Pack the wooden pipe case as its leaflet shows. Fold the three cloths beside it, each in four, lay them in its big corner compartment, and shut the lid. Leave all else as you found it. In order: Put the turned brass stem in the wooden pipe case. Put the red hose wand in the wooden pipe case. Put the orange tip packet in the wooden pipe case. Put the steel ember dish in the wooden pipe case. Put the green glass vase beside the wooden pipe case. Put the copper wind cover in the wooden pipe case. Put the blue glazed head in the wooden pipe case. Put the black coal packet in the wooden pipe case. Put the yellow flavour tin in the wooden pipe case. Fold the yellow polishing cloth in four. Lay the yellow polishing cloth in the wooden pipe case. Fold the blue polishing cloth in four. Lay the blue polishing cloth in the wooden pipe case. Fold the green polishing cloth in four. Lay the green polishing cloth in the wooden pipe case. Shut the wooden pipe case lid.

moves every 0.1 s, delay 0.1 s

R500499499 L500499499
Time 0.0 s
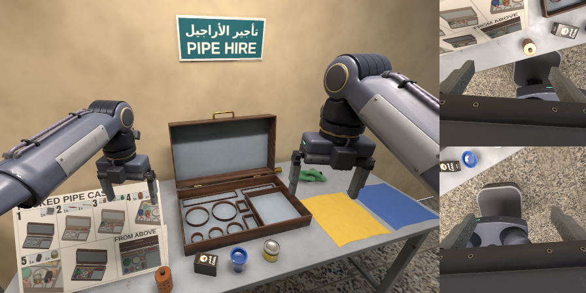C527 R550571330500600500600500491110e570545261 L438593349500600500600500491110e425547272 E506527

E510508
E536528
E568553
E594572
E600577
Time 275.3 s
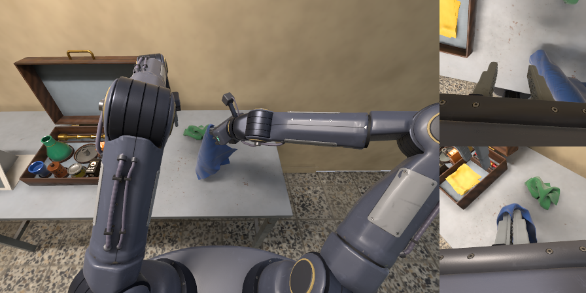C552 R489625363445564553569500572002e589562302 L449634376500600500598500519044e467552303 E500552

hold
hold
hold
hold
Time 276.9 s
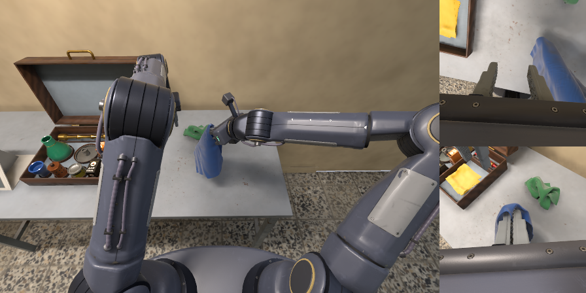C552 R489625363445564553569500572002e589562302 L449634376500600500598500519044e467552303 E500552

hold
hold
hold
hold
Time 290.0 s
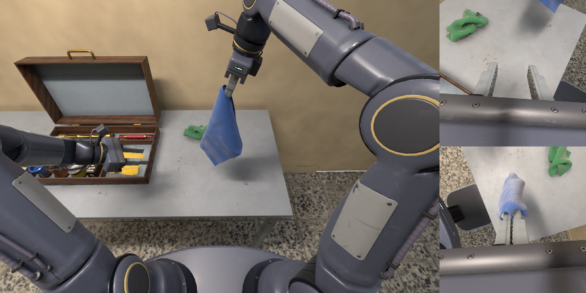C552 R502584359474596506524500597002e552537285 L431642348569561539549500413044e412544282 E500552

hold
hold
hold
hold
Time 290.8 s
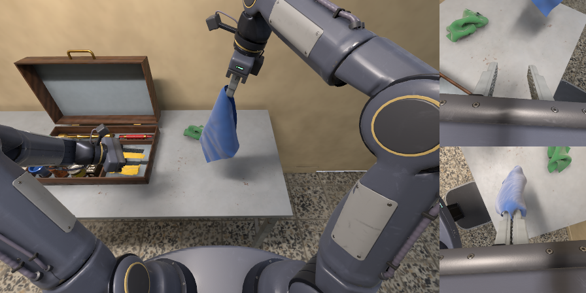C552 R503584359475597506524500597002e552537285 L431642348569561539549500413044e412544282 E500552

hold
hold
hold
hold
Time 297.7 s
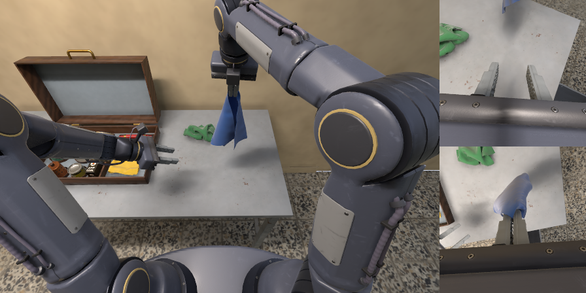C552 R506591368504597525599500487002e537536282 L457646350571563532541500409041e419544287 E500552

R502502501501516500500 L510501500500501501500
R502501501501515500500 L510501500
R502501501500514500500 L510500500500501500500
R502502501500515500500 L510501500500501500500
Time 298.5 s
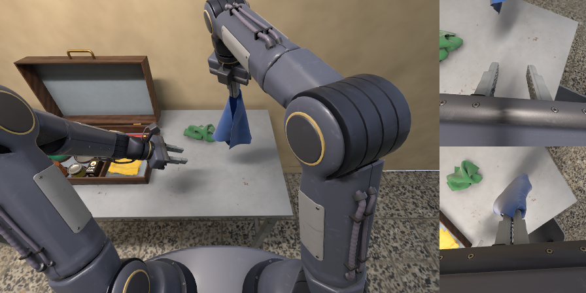C552 R507593370514597521584500446002e529539285 L465647351571563530538500408041e421545290 E500552

R502502500500515500500 L510500500500501501500
R502502501500515500500 L510501500
R502502501500515500500 L511501499500501500500
R502502501500515500500 L510501499500501500500
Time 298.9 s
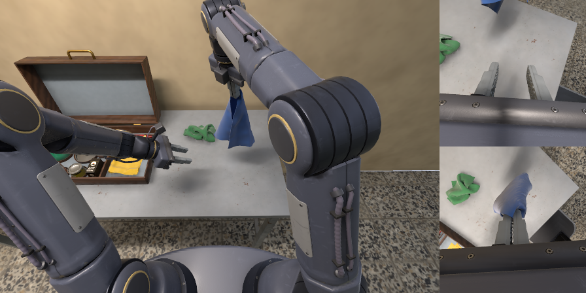C552 R508594371519597517569499427002e524542288 L469648352571564529537500407041e422545291 E500552

R502502500500515500500 L509500500
R502501500501514500500 L509500500
R502501500501512500500 L509500500500501500500
R501501500500510500500 L507500500
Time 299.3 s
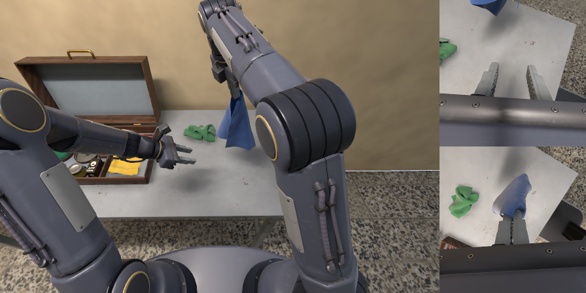C552 R508595371522597514554500416002e522544289 L472648352571564528537500407041e423545292 E500552

R502501500500508500500 L505500500
R501500499500506500500 L504500499
R501500499500504500500 L504500499
hold
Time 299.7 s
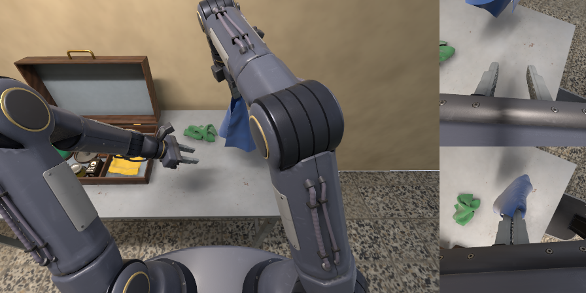C552 R509596372523597511544500410002e520545291 L475648352572564528536500407041e424546293 E500552

R501499499500501500500 L501499499
R501499498
hold
hold
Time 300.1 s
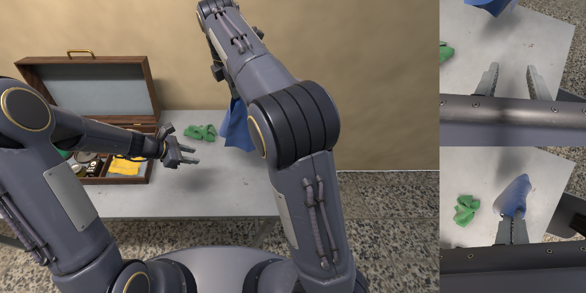C552 R509596372524597510542499409002e520546292 L475648352572564528536500407041e424546293 E500552

hold
hold
hold
hold
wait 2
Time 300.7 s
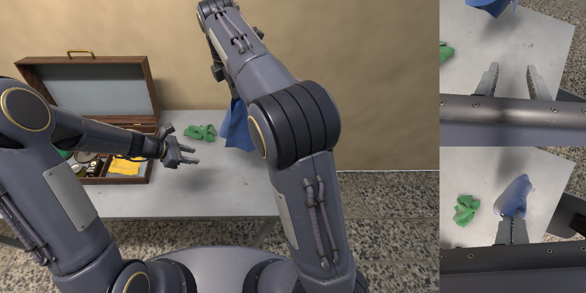C552 R509596372524597510542499409002e520546291 L475648352572564528536500407041e424546293 E500552

hold
hold
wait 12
L506499502500502500497
L512499505500503500500
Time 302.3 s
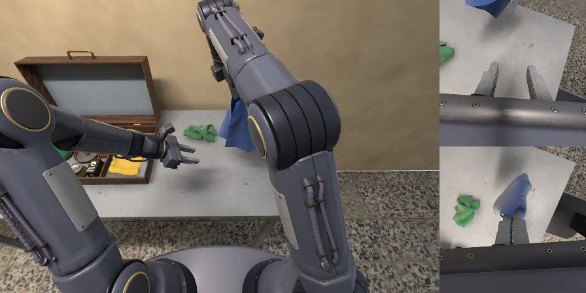C552 R509596372524597510542499409002e520546292 L475648352572564527536500407041e424546293 E500552

L519498509500505500500e513505513
L523497512500507499500e515506515
L528498513500508498494e516509518
L530498514501508498492
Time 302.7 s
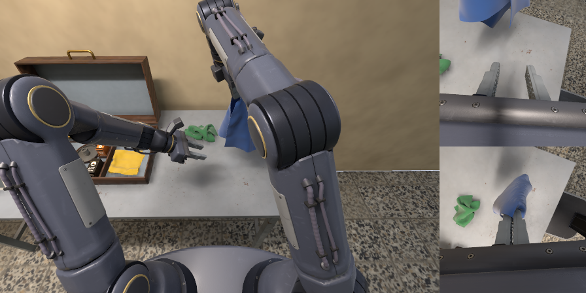C552 R509596372524597510542499409002e520546291 L484648358575563520526499404032e430549299 E500552

L533498513501507499500
L533499511501505499500
L532500507
L528500504
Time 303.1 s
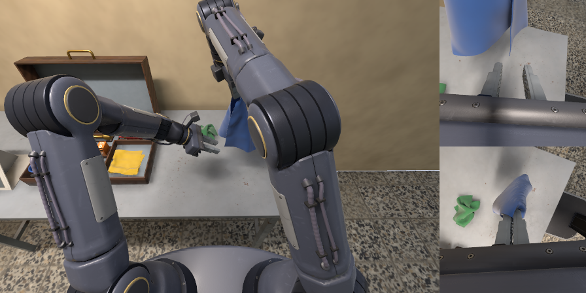C552 R509596372524597510542499409002e520546291 L497648363577562515519500402030e436552305 E500552

L524500502
L519501502
L515501501
L511500501500500500500
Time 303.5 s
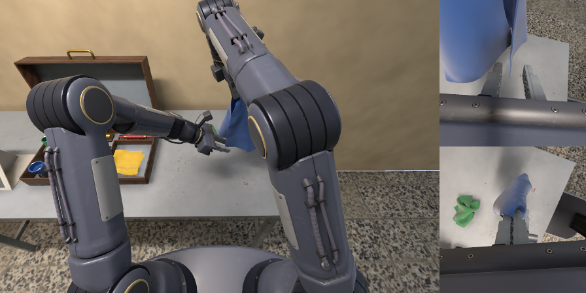C552 R509596372524597510542499409002e520546291 L505648364577562515519500402030e439553307 E500552

hold
L502499499
hold
hold
hold
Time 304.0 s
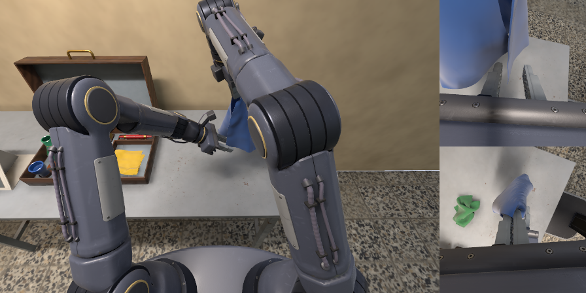C552 R509596372524597510542499409002e520546291 L507648364577562515519500402030e440554308 E500552

hold
hold
hold
L500500499500500500470
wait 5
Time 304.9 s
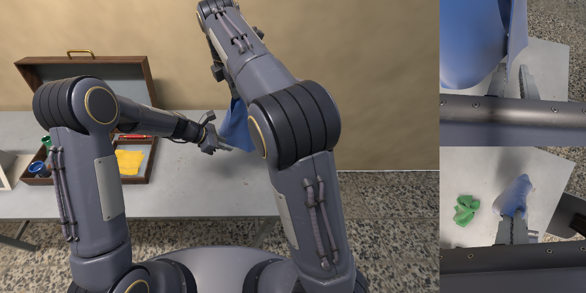C552 R509596372524597510542499409002e520546291 L507648364577562515519500402011e440554308 E500552

hold
hold
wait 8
L500499499
R501500500500502501500 L497498500500500502500
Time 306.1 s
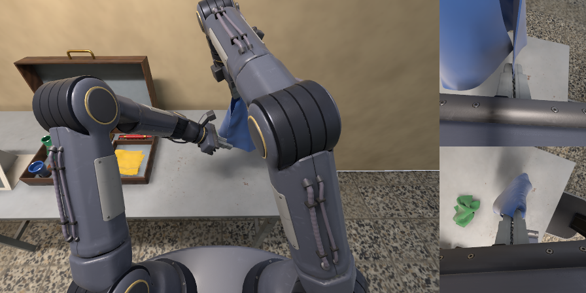C552 R509596372524597510542499409002e520546291 L507648364577562515519500402002e440554308 E500552

R502501501500505501500 L493497502500500503500
R503503502500508502500 L489496504499501504500
R504504502500511502500 L485496505499501506500
R504505503500512502500 L482495506499502507500
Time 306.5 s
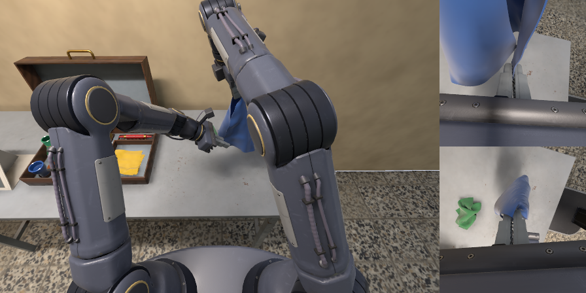C552 R509597373522597508535500406002e520547293 L503648366575565513518500402002e441553307 E500552

R504506503499514503500 L480494507499502508500e509495496
R504507504499514503500 L479494508499501508500e510496497
R505507504500514503500 L480494507499501508500
R504508504500514503500 L480494507499502508500
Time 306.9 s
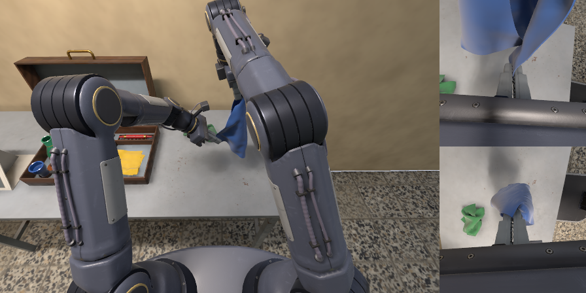C552 R511600375520598503516500401002e520550297 L495646369567573511516500401002e444551305 E500552

R504509504500514503500 L480493507499502509500
R504510504500514503500 L479493508499502510500
R505510504501514503500 L480493507499502509500
R504511504501515503500 L481493507499502509500
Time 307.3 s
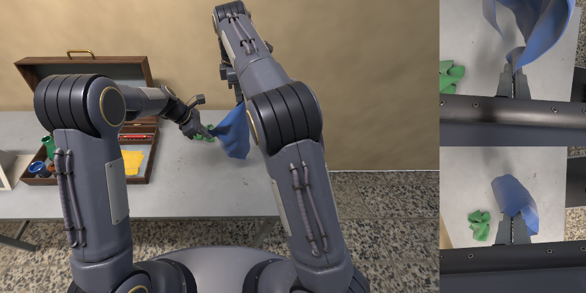C552 R512604377516599499496500400002e521552300 L486643372558581508513500401002e446550304 E500552

R504512504500514503500 L483493507499502509500
R504512504501514503500 L483492507499502510500
R505512504501514503500 L484491507499502510500
R504513504501514503500 L485490506499502510500
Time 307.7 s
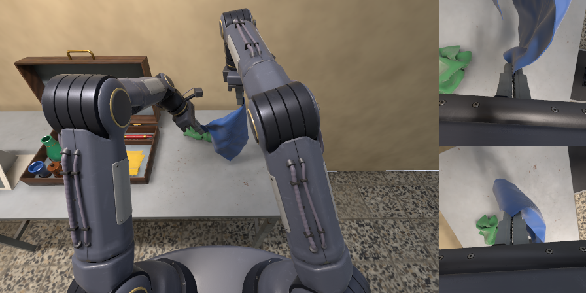C552 R514609379512599497475500403002e521554303 L479640375546588505511500401002e449550304 E500552

R504513504501514503500 L487491506499502509500
R504514504501514502500 L488491507500502509500
R504514504501514502500 L489491507500502509500
R504516504502514502500 L490490507500502510500
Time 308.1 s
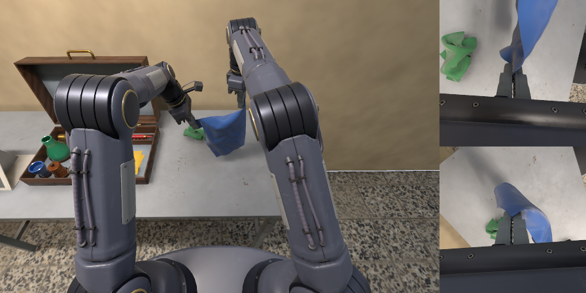C552 R515615381508600496456500410002e522555305 L473637379534594503508500400002e452550304 E500552

R504515504502514503500 L491490507499502510500
R504515504502514503500 L493489507500503509500
R504515505502514502500 L494490507500502509500e513508505
R504515504502513502500 L495491506500502508500e513508505
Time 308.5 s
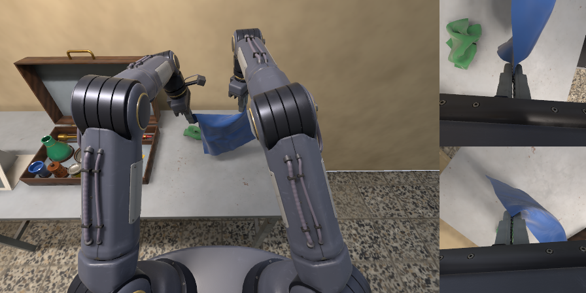C552 R517622384503600498439500420002e523557307 L469633382522598501505500400002e456552305 E500552

R503513503502511502500 L496491505500502508500
R503510502501509501500 L497492504500501506500
R502509501501508501500 L497494503500501505500
R502507501501506501500 L498496502500501504500
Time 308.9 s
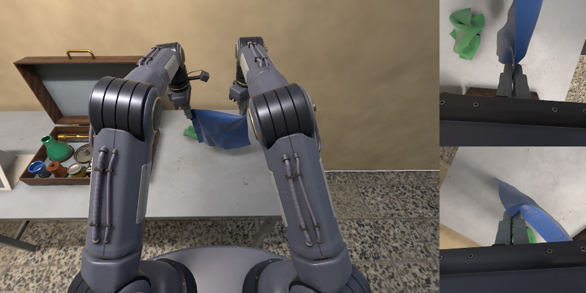C552 R518627386500600499427500432002e522558308 L468629385511599500503500400002e460554307 E500552

R502504501501504501500 L499497501500501503500
L499498500
hold
hold
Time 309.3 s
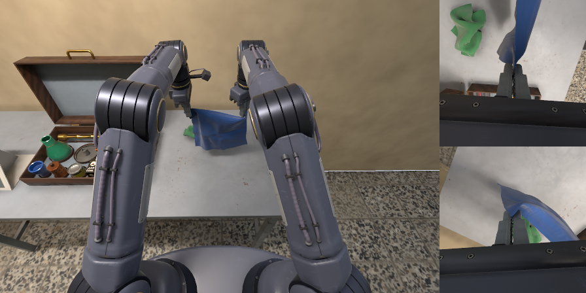C552 R518629386499600500425500434002e523558308 L467628385508600500502500400002e461555307 E500552

hold
hold
hold
hold
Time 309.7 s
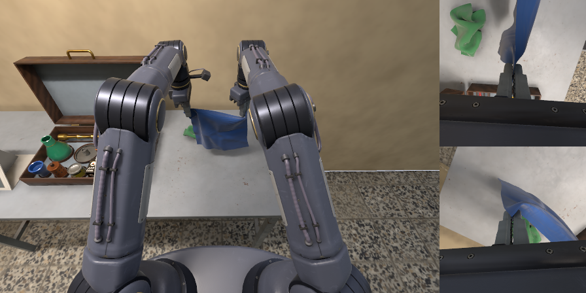C552 R518629386499600500425500434002e523558308 L467628385508600500502500400002e461555307 E500552

hold
hold
hold
hold
